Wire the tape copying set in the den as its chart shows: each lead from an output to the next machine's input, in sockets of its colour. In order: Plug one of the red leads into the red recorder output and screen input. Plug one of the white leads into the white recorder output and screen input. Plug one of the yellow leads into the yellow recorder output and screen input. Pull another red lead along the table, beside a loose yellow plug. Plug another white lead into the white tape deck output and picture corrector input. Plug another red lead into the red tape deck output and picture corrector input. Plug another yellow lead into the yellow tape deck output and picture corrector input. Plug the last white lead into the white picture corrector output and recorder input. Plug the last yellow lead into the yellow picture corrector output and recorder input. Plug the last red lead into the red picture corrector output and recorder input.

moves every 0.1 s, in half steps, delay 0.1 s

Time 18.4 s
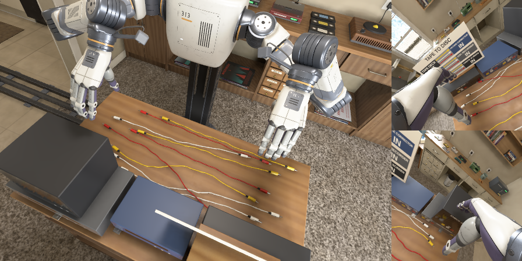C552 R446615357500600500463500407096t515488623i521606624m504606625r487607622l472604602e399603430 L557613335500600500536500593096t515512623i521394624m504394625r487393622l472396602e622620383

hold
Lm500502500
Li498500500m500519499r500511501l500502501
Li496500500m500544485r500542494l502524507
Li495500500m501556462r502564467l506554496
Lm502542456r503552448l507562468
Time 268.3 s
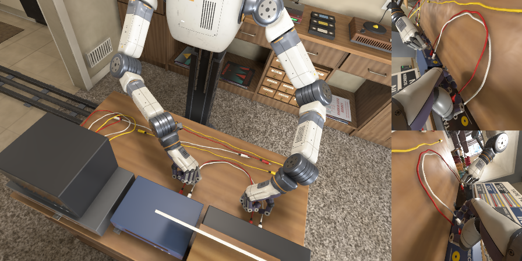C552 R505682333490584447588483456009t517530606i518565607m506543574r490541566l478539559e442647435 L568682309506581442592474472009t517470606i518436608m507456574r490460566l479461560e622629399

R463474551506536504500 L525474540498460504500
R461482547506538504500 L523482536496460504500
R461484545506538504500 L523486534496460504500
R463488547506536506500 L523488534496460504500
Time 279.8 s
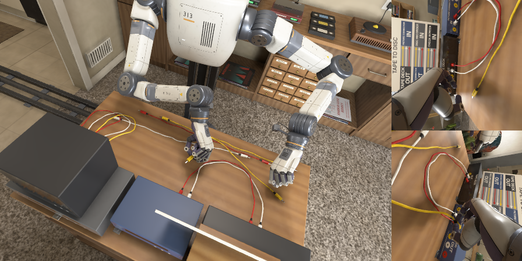C552 R513671345451577458577514437002t518534606i519557608m506545563r490543555l478542550e449652416 L593677329532580449583501555010t517471607i517435608m506457571r490459563l479460557e648628429

R531508455506476500500t501515492i503486491e491436456 L504526484508484502500m500500502l500501501
R523508468504482500500e495450468 L502520488506488502500m500500502r500500502
R514504482t502516491i503485491e498470482 Lr500501501
R506500494502494498500i503485491e498488494 Ll500500501
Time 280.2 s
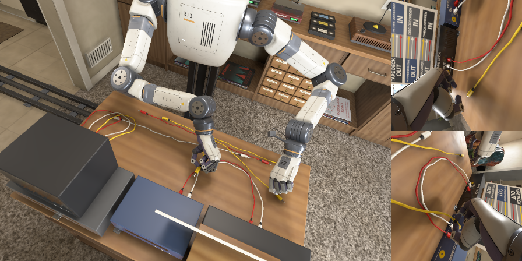C552 R519673337457578455585517450001t518534607i519556608m506545563r490543555l478542550e448642410 L594682326535583457578500563010t517471606i517435608m506457573r490459565l478461559e645633426

Rt501512494i502489494
Rt501508496i502493496 L500500500
hold
hold
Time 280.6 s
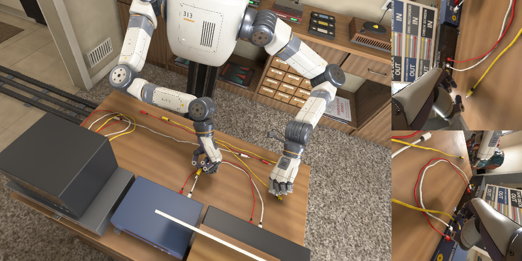C552 R519673337458579455586517451001t518534607i519556608m506545563r490543555l478542550e448642410 L594682326535583457578500563010t517471606i517435608m506457574r490460566l478460559e645633426

hold
hold
hold
R514512492498496496500e500492494 L500506500
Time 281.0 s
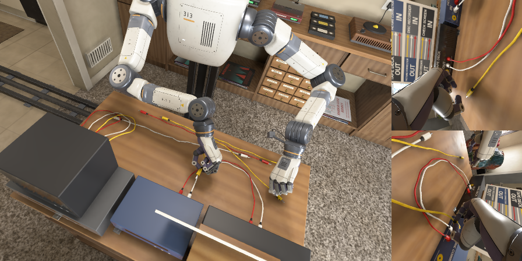C552 R519673337458579455586517451001t518535607i520556608m506545563r490543555l478542550e448642410 L594682326535583457578500563010t517471606i517435608m506457574r490460566l478460559e645633426

R528524483496490492500e502484490 L500512500
R540532477496486490500e504474486 L502518498
R544534475496482488500t501508496i501492495e506470484 L502518498500502500500
R542538477494482488500t501510495i501490494e508476486 L502520498
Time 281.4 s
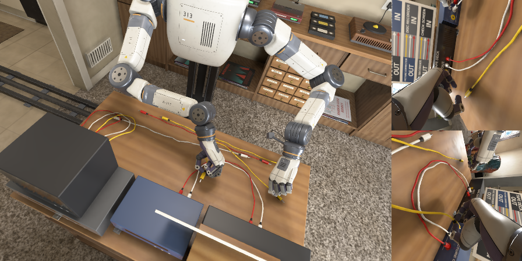C552 R525678334465580450589512457001t518535607i520556608m506545563r490543555l478542550e449638407 L594685326535583457578500563010t517471606i517435608m506457574r490460566l478460559e645635427

R536540479494484488500t501511494i501489493e512494494 L502520498
R530544483496486488500t502513493i501488492 L500524500
R524546486496486490500t502515492i500487491 L500526500
R516546490496488492500t502516491i501485490 L500524500
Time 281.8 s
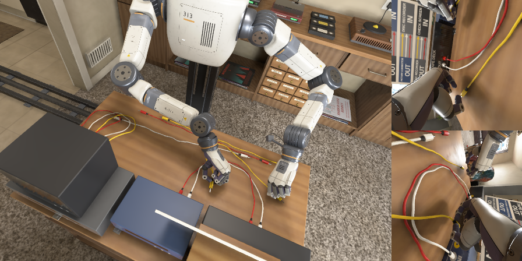C552 R532686329477580445594504466001t518534607i519556608m506545563r490543555l478542550e452638407 L594689326535583456578500562010t517471606i517435608m506457574r490460566l478460559e643637427

R510540494498492494500t501512493i502489493 L500522500
R506530496498496496500t501508496i501493496 L500520500
R502522500 L500520500
R500512500 L500512500
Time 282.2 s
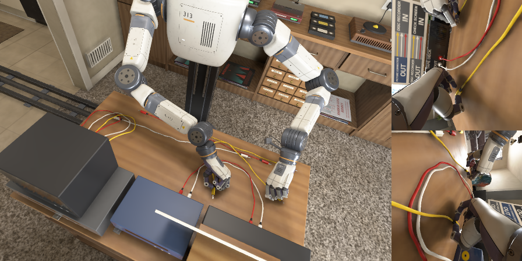C552 R534692328482580443596500470001t517534607i523555608m506545563r490543555l478542550e453641408 L594693326535583456578500562010t517471606i517435608m506457574r490460566l478460559e643639427

Rt502508496
Rt502510495i501492496
R500504500t503511494i502491495
Rt503513493i502490494
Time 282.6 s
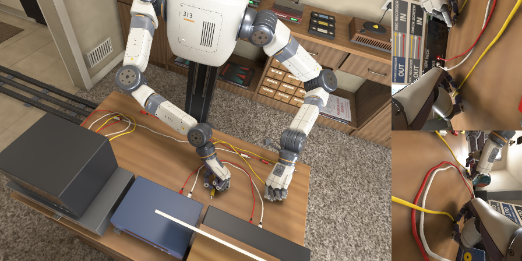C552 R534693328482579442596500471001t517534607i519556608m506545563r490543555l478542550e453641408 L594694326535583456578500562010t517471606i517435608m506457574r490460566l478460559e642640428

Rt501507497i501495497
R498504500502500500500t499500500i500499500
Rt500498500i500502500
Rt500495500i499504500
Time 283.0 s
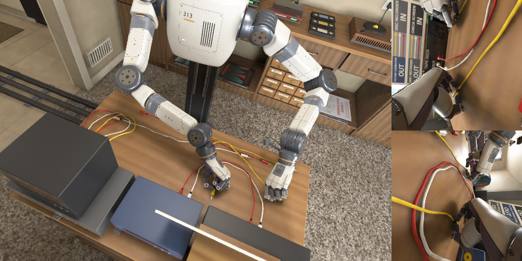C552 R534693328482580442596500471001t517534607i519556608m506545563r490543555l478542550e453641408 L594694326535583456578500562010t517471606i517435608m506457574r490460566l478460559e642640428

Rt501493500i499509500m500499503r500499502l500499501
Rm500499506r500498506l501498505
Rt501499500i500504500r500499504l500499504
Ri500501500m500500506r500497504l501498504
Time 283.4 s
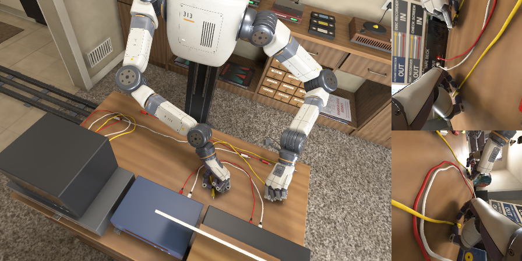C552 R534694328482580443596500471011t517528607i518564608m506544567r490541559l478540553e453641408 L594694326535583456578500562010t517471606i517435608m506457574r490460566l478460559e642640428

R502500500m500500505r500499505l500499504
Rm500499505
R500502500502498500500t500501500l500501503
R500504498504492498500r500500502l501500502 L500502500
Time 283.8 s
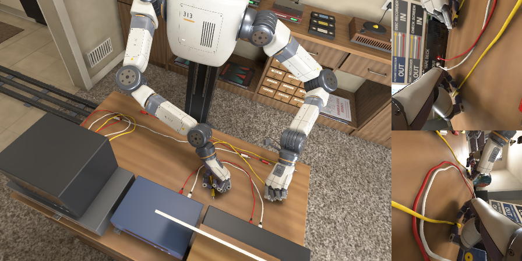C552 R534694328482580443596500471010t518529607i518564608m506544572r490540564l478539558e454641408 L594694326535583456578500562010t517471606i517435608m506457574r490460566l478460559e642640428

R498504496506488498500m500500501
R498504494506488498500r500500501 L500504500
R498504496506492498500
R500504498 Li500501499
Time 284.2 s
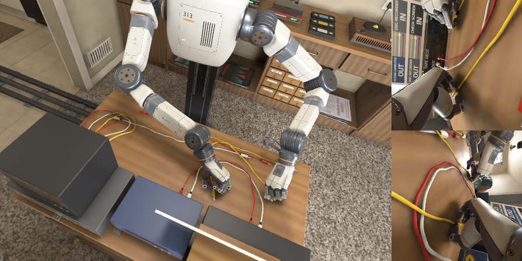C552 R534695328487582444597500477009t518530607i518564608m506543574r490540566l479539560e453639407 L594695326535583456578500562010t517471606i517435608m506457574r490460566l478460559e642640428

Rt500500499
hold
hold
R500502500500494500500t500500501 L500500498
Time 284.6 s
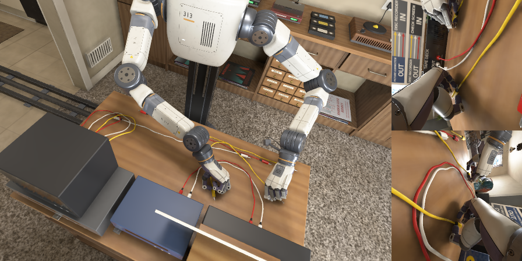C552 R534695327488583445598500478008t517530606i518564607m506543574r490540566l479539560e453638407 L594695326535583456578500562009t517471606i518435608m506457574r490460566l478460559e642640428

R498500500500486502500t500500501 L500498498
R496500498500476502500 L500498498500498500500
R496500498500470500500 L500498498
R496500498500470500500 L498498496
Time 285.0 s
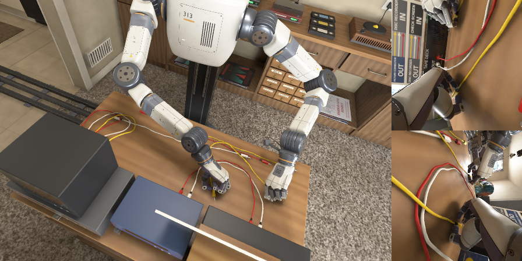C552 R534695327494583444599500489008t517530607i518564608m506543574r490540566l479539560e452636406 L594695326535583457578500563009t517471606i518435607m506457574r490460566l478460559e642641428

R496500498500470500500
R498502498500476500500 L500502498500498500500
R500502498500482498500 L500504500
R500504500 L500504500
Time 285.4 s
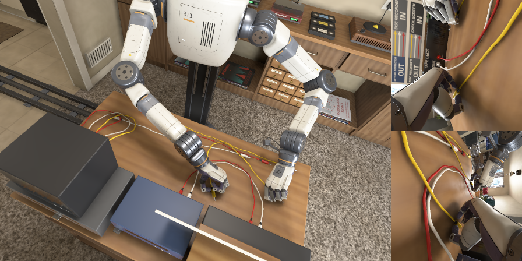C552 R534695327504583444600500507008t517530607i518564608m506543574r490540566l479539560e452636406 L594695325535583457577500564009t517471606i518435607m506457574r490460566l478460559e641641427

hold
hold
hold
Rt501499500
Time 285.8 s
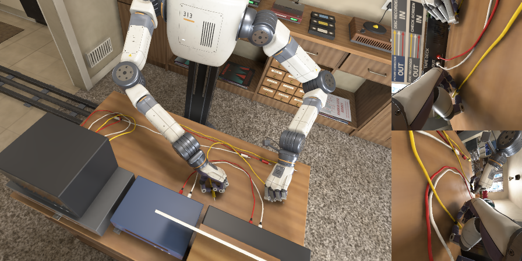C552 R534695327506583444600499509008t517530606i518564608m506543574r490540566l479539560e452636406 L594695325536583457577500564009t517471606i518435607m506457574r490460566l478460559e641641427

Rt501502500i500497500 Lt500498500i500502500
Rt500505500i500495500 Lt500495500i500505500
hold
Ri500495500 Li500505500
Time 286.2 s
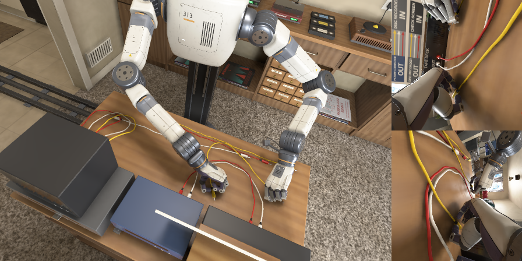C552 R534695327506583444600499509005t517533606i518561608m506543574r490540566l479539560e452636406 L594695325535583457577500564005t517468606i518438608m506457574r490460566l478460559e641641427

Ri500495500 Lt500498500i500505500
Ri501495500
Rt501500498i501497498 Lt500503500i500501500
R498504498t502507495i502493495m500500497r500500498l500501498 Lt501496497i501505497m500500499r500500499l501500499
